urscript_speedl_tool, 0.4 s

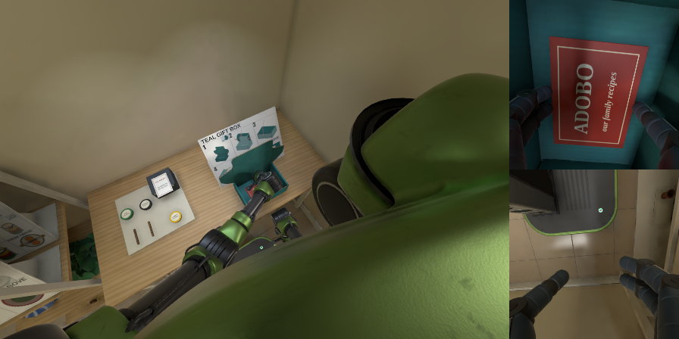R 156 1046 122, 0 100 0, -52 0 86, 60, tips 0 -39 145, 12 38 146, -12 38 146. L 30 911 358, 0 100 0, -52 0 85, 96, tips 0 56 146, 12 -57 146, -12 -57 146. Base. Camera 1750, 0 89 46, 100 0 0

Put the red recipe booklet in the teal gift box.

speedl(in_tool([0.000, 0.000, 0.000, 0.00, 0.00, 0.00]), a=5) # right
rq_move(134) # right
set_thumb([0.000, 0.000, 0.000]) # right
set_index([0.000, 0.000, 0.000]) # right
set_middle([0.000, 0.000, 0.000]) # right
speedl(in_tool([0.000, 0.001, -0.027, 0.00, 0.00, 0.00]), a=5) # left
rq_move(44) # left
set_thumb([0.000, 0.028, -0.002]) # left
set_index([0.000, -0.025, -0.002]) # left
set_middle([0.000, -0.025, -0.002]) # left
set_base([0.000, 0.000, 0.000])
